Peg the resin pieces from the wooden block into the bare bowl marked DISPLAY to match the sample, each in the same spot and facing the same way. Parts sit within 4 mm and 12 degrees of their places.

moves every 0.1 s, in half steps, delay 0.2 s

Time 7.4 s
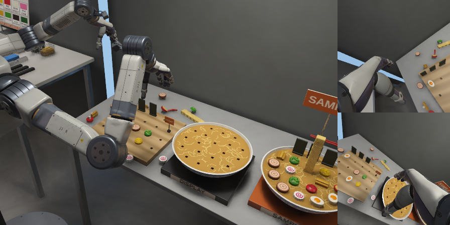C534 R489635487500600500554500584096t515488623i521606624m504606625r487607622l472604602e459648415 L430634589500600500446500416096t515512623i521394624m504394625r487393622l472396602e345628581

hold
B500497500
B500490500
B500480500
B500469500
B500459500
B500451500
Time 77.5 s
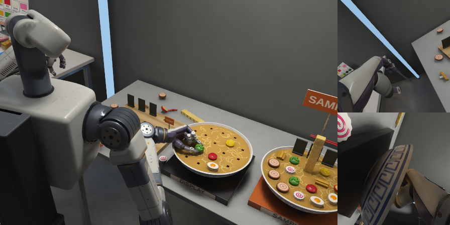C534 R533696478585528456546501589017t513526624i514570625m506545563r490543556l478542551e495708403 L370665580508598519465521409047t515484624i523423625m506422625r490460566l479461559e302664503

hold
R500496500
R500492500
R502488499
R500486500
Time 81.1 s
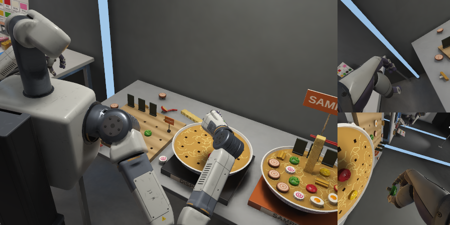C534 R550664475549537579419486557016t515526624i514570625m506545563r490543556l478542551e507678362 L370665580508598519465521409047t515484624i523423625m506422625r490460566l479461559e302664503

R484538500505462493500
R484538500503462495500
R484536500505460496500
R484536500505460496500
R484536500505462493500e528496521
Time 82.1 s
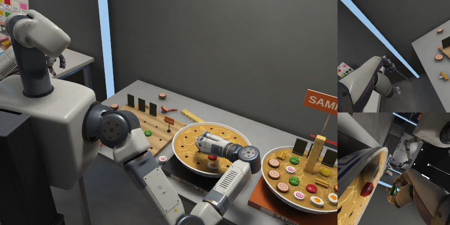C534 R539683476488526596401495489017t515526624i514570625m506545563r490543556l478542551e515684375 L370665580508598519465521409047t515484624i523423625m506422625r490460566l479461559e302664503

R491544502502478496500
R496544501500490497500
R497528500500496500500
hold
hold
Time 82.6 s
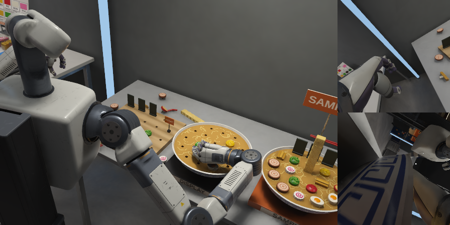C534 R536694476470524592405498469017t515526624i514570625m506545563r490543556l478542551e520685382 L370665580507598519465521409047t515484624i523423625m506422625r490460566l479461559e302664503

R500500500
hold
R500502500497504497500t502529489
R498504501492510494500
R498506501489510493500e495490481
hold
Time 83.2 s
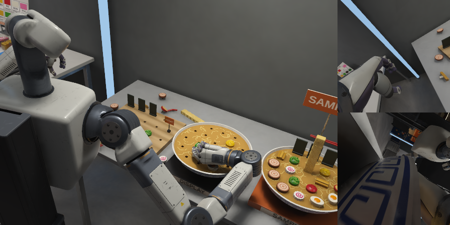C534 R536694476470525592405498470016t515526624i514570625m506545563r490543556l478542551e520685382 L370665580508598519465521409047t515484624i523423625m506422625r490460566l479461559e302664503

R500504500499502498500
R500506500
R500506500
R500508500
hold
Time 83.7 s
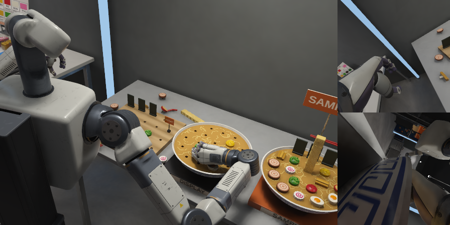C534 R536696476476530592403500475016t513526624i514570625m506545563r490543556l478542551e519684379 L370665580508598519465521409047t515484624i523423625m506422625r490460566l479461559e302664503

R501500502t506528490
hold
hold
hold
hold
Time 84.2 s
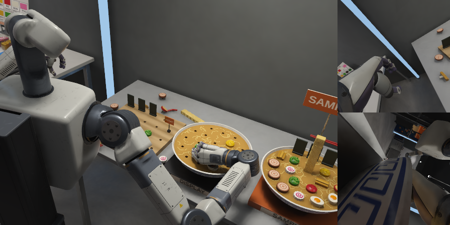C534 R536696476476530592403500475016t512526624i514570625m506545563r490543556l478542551e519684379 L370665580508598519465521409047t515484624i523423625m506422625r490460566l479461559e302664503

hold
R500496503
R500492503
R500488500
R500488500
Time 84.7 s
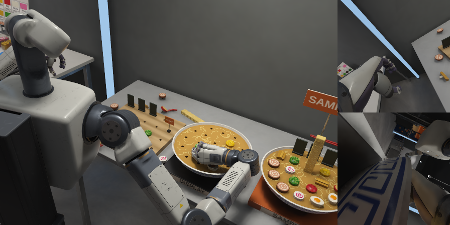C534 R536695476476530592403500475016t513526624i514570625m506545563r490543556l478542551e519684379 L370665580508598519465521409047t515484624i523423625m506422625r490460566l479461559e302664503

hold
R500496500
hold
hold
hold
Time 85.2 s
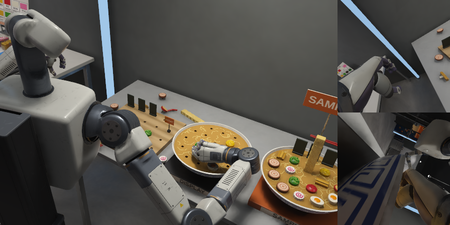C534 R536693476476530592403500475017t514526624i514570625m506545563r490543556l478542551e520684379 L370665580508598519465521409047t515484624i523423625m506422625r490460566l479461559e302664503

R497498500500508500500
R497494500500516500500
R496490498500524500500
R494488499500530500500
R494486499500534500500e454510465
R494486499500536500500
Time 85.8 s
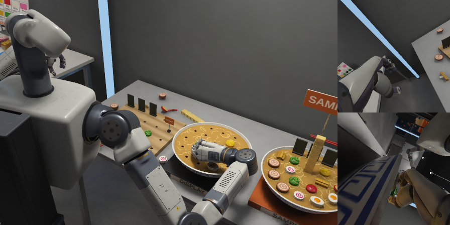C534 R536692476485530594401500484017t514526624i514570625m506545563r490543556l478542551e515685377 L370665580508598519465521409047t515484624i523423625m506422625r490460566l479461559e302664503

R493486498500536500500
R492484499500536500500
R493484501500536500500
R493488501500538500500
R491496502500538500500
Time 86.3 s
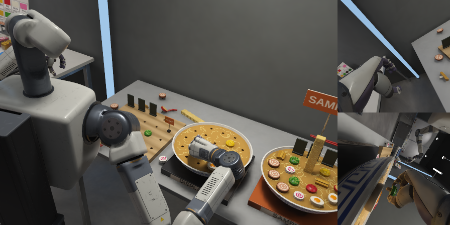C534 R535689476516530594401500516017t514526624i514570625m506545563r490543556l478542551e502688369 L370665580508598519465521409047t515484624i523423625m506422625r490460566l479461559e302664503

R491502502500536500500e447502479
R491510502500534500500
R493518501499530498500
R496530501500520500500
R498536501
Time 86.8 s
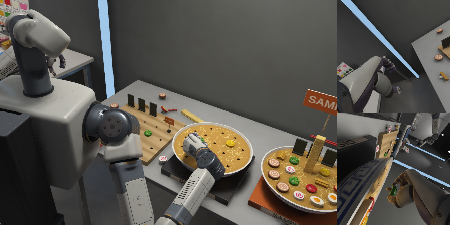C534 R535688476543531585411501545017t514526624i514570625m506545563r490543556l478542551e488690363 L370665580508598519465521409047t515484624i523423625m506422625r490460566l479461559e302664503

R500526500t505529490
hold
hold
hold
R500502500500502497500
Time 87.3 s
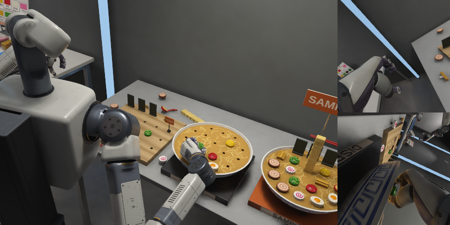C534 R534694476553531579417501555017t515526624i514570625m506545563r490543556l478542551e481692363 L370665580508598519465521409047t515484624i523423625m506422625r490460566l479461559e302664503

R500506500502508493500
R498508501504510492500
R498508501
R500506500500502497500
R502504499t501529490
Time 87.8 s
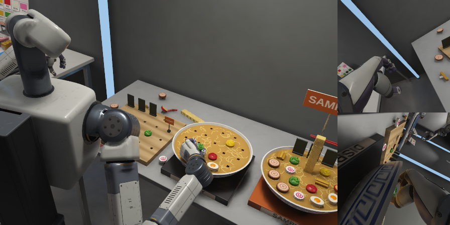C534 R534695476557528577419503559017t516526624i514570625m506545563r490543556l478542551e478693364 L370665580508598519465521409047t515484624i523423625m506422625r490460566l479461559e302664503

R500506500
R500506500
R500504500
hold
hold
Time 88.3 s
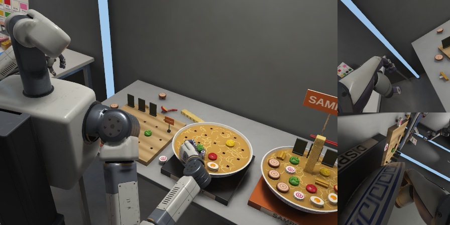C534 R534696476558527577420504560017t515526624i514570625m506545563r490543556l478542551e477693364 L370665580508598519465521409047t515484624i523423625m506422625r490460566l479461559e302664503

hold
R501502502
R500506500501500502500
R500508500
R500508500
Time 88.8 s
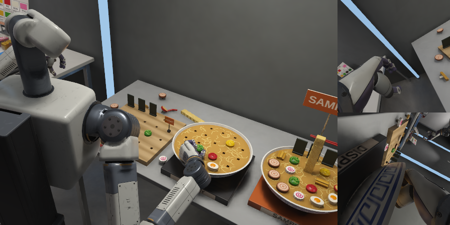C534 R534697476558527577420504560017t515526624i514570625m506545563r490543556l478542551e476693364 L370665580508598519465521409047t515484624i523423625m506422625r490460566l479461559e302664503

R498508501
R498510501503500500500
hold
hold
hold
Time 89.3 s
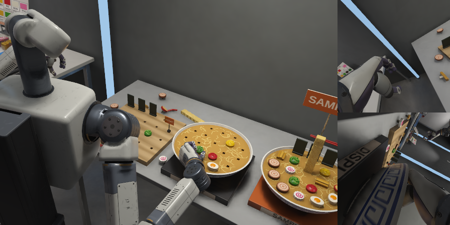C534 R534699476558526577420502560017t514526624i514570625m506545563r490543556l478542551e475694365 L370665580508598519465521409047t515484624i523423625m506422625r490460566l479461559e302664503

R500500500
hold
hold
hold
R500500500
hold
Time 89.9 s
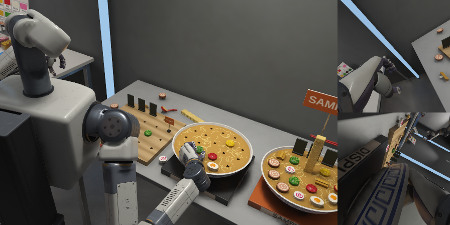C534 R534699476558526577420502560017t514525624i514569625m506545563r490543556l478542551e475694365 L370665580508598519465521409047t515484624i523423625m506422625r490460566l479461559e302664503

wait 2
Rt503521494i504479494
Rt501506499i501494499
Rt500499500i500501500
Rt499497500i499503500
Rt500494500i500505500m500500501
Rt500493500i500507500m500499505r500498504l500500503
Rt501494500i501507500m500500506r500499504l501498505
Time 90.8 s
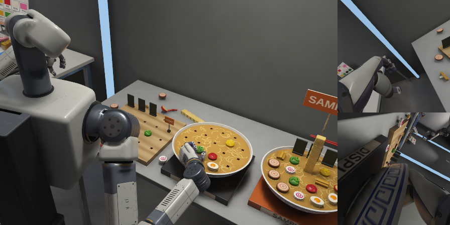C534 R534699476558526577420502560020t514523624i514572625m506545563r490543556l478542551e475694365 L370665580508598519465521409047t515484624i523423625m506422625r490460566l479461559e302664503

Rt501498500i501506500m500500506r500498507l501497505
Rm500500506l501498504
Rm500499505r500499505l500500502
R500498500t501504500i501498500m500499504l500500503
R498484501t501509499i501492500m500500501r500500501l500500501
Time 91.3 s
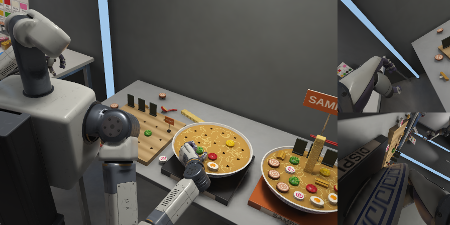C534 R534699476558526577420502560029t514517624i515579625m506544571r490540563l479539557e475694365 L370665580508598519465521409047t515484624i523423625m506422625r490460566l479461559e302664503

R500470503498502501500t501514498i501486499m500500497r500500497l501500498
R498462504495506509500t501514497i501485497r500500497
R498466507490512516500t500493501i499504501m500500502r500500502l500500501
R496474511486516524500i499509501m500500502r500500502l500499503
R494484512484518528500r500500502
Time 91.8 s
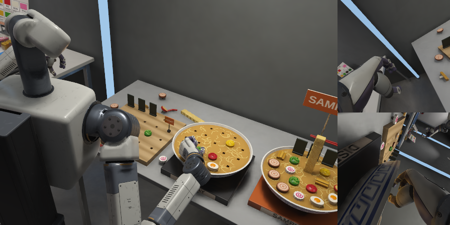C534 R534693476559531575421500562008t516531622i516564623m506543571r490540563l479540556e478693363 L370665580508598519465521409047t515484624i523423625m506422625r490460566l479461559e302664503

R494488512483520530500m500500501r500500501
R496488514483520530500
R496488514483520530500
R496490514483520530500
R496488514482520532500e549516548
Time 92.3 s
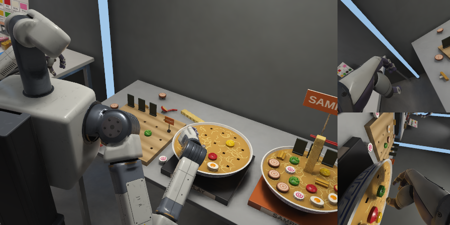C534 R533690479559555558434492575026t515518625i515575625m506543574r490540566l479539559e488692366 L370665580507598519465521409047t515484624i523423625m506422625r490460566l479461559e302664503

R496488514482520532500
R496488514481522531500
R497490513483522530500
R499490514483520530500
R499490514483520530500
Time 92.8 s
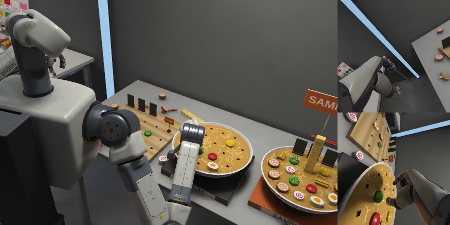C534 R531688482550578537452489587026t515518625i515575625m506543574r490540566l479539559e502695377 L370665580507598519465521409047t515484624i523423625m506422625r490460566l479461559e302664503

R499490514483520530500
R499490514484520531500
R499492514482520532500
R499492514481520531500
R499492514483520530500
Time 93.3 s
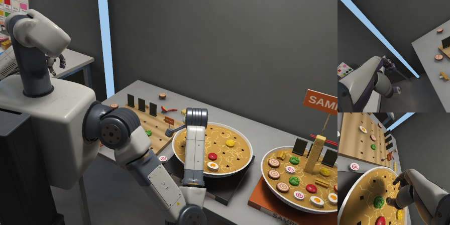C534 R530686485531594517471492595026t515518625i515575625m506543574r490540566l479539559e517692390 L370665580507598519465521409047t515484624i523423625m506422625r490460566l479461559e302664503

R494492515483520530500
R485496520486520530500
R472502528487520529500
R446514539492520525500e504510549
R424522549497520518500e488524551
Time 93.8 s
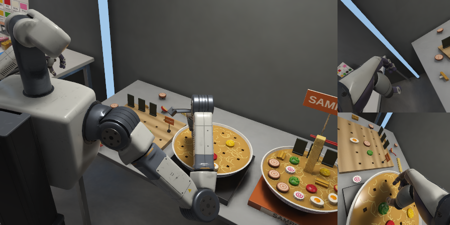C534 R527685489505600499490502599026t515518625i515575625m506543574r490540566l479539559e528687401 L370665580507598519465521409047t515484624i523423625m506422625r490460566l479461559e302664503

R409528553501518514500
R403528555505516509500
R404530553506516508500
R404530553506514508500
R405530554506514508500e445544555
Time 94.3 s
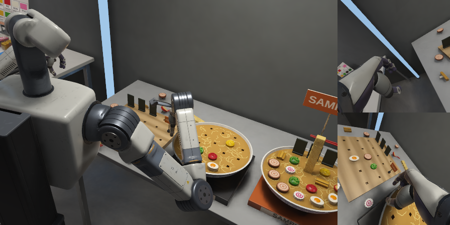C534 R508690500492600497505503600026t515518625i515575625m506543574r490540566l479539559e525692414 L370665580507598519465521409047t515484624i523423625m506422625r490460566l479461559e302664503

R403530555506514508500
R405530554506516508500
R404532553506516508500
R404532553506514508500
R404530553506514508500
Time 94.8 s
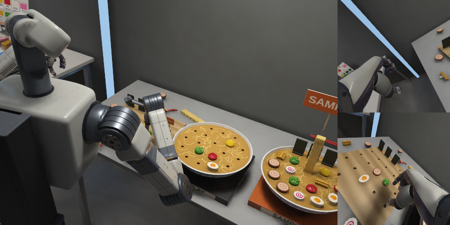C534 R480699516484599504520499598026t515518625i515575625m506543574r490540566l479539559e511702429 L370665580507598519465520409047t515484624i523423625m506422625r490460566l479461559e302664503

R405530554506514508500
R405530554506514508500
R402532554506516508500e454502542
R402532554506516508500e485488554
R406532553505514509500e496480562
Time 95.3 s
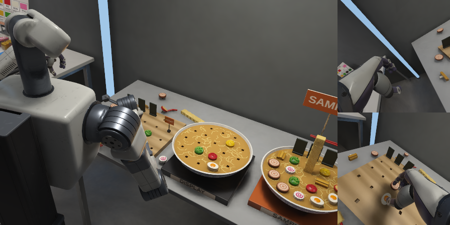C534 R455707531478597511532496595026t515518625i515575625m506543574r490540566l479539559e491709440 L370665580507598519465521409047t515484624i523423625m506422625r490460566l479461559e302664503

R406532553505514509500e485480564
R406530556505514509500e455486555
R409524559506514511500e430494544
R418510570507510515500e427490544
R432496581507506518500e454472558
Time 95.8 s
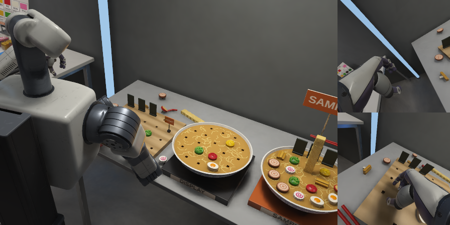C534 R430715545473595519545495589026t515518625i515575625m506543574r490540566l479539559e484705455 L371665580507598519465520409047t515484624i523423625m506422625r490460566l479461559e302664503

R451478592505500522500e493450578
R468472591503496523500e520440582
R480492568502496519500e522452559
R486512540502498512500e515472531
R493514516e509488511
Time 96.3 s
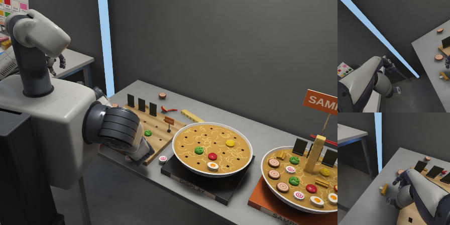C534 R414712567459588523547499588026t515518625i515575625m506543574r490540566l479539559e476695472 L370666580507598519465521409047t515484624i523423625m506422625r490460566l479461559e302664503

Re505496503
hold
hold
R500502500t500499500i500501500
R496516501t500496500i500504500
R491530505e500498503
